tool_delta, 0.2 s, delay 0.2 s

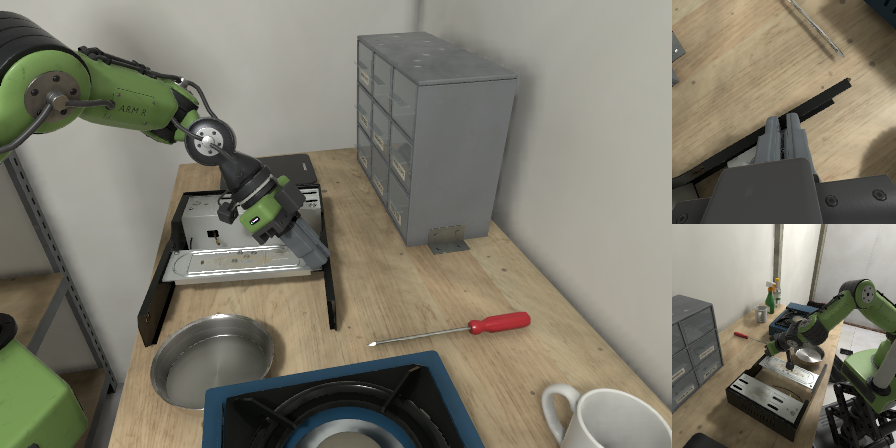R -37 398 538, 62 76 -17, -27 0 -96, 7. Camera 1335, -1 54 84, 100 2 0

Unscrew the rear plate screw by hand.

R500500499524500472493
